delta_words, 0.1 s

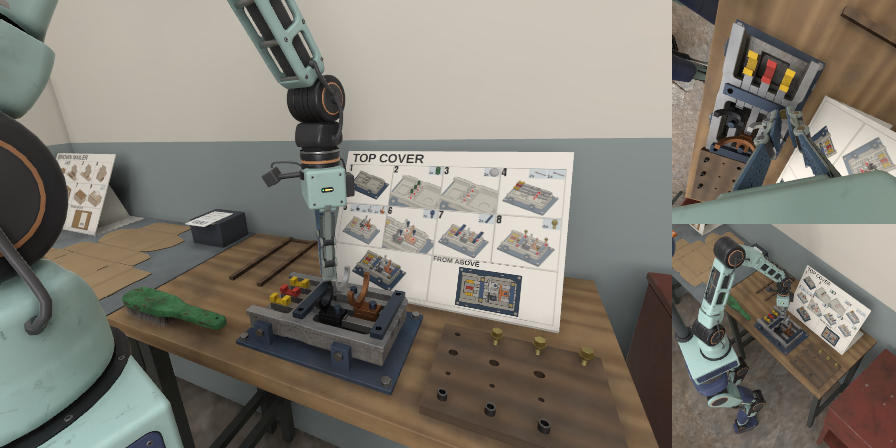R -32 278 543, -1 100 -1, -21 0 98, 12. Base. Camera 360, -2 34 94, 100 6 0

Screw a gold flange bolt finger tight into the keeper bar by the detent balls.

R right 1 cw 28 close 4
